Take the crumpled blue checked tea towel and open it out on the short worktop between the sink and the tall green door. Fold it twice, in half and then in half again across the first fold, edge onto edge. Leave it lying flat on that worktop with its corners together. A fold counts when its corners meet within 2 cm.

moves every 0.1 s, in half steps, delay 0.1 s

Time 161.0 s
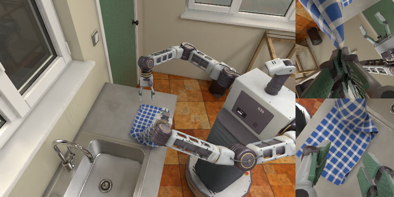C549 R501743466501594465400500496060e576713549 L524714408514549586407476529002e611718349

R502572566508514499500
R502570566508514501500
R502568568510514501500
R504564564508514499500
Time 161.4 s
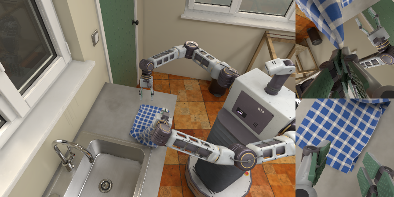C549 R501760481498596471400500507060e585714556 L523714408514549586407476529002e611718349

R505552552506512499500
R503534534504508502500
R503514516
R502500502502500500500
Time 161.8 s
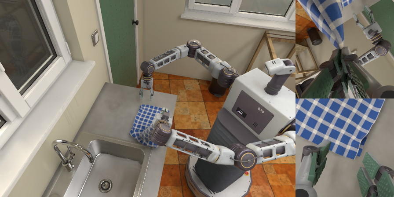C549 R501772492496597475401500515060e590714559 L523714408514549586407476529002e611718349

hold
hold
hold
hold
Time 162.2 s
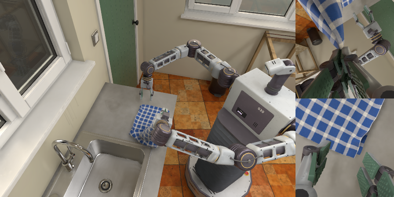C549 R501772493496597476401500515060e590714559 L523714408514549586407476529002e611718349

hold
hold
R509494489492498501510
R514492479482494502500
